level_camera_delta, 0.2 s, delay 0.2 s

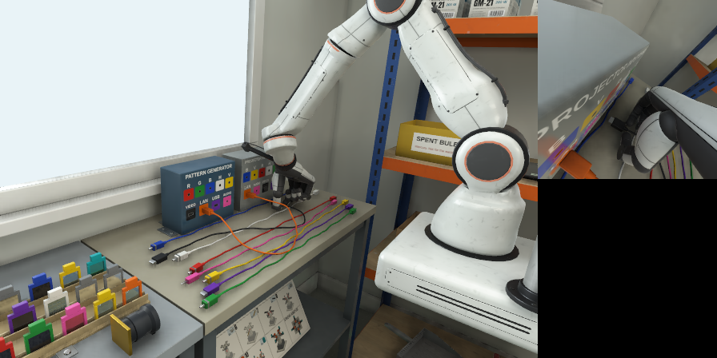R 71 430 1067, -8 99 6, 54 -1 84, 4, tips 24 48 154, 25 86 156, 9 62 105, -14 57 94, -30 55 85. Base. Camera 427, 2 30 95, 100 -6 0

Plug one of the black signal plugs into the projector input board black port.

R498503501500499500501t501499501i499501501m500500500r500500500l500500500 B500500500
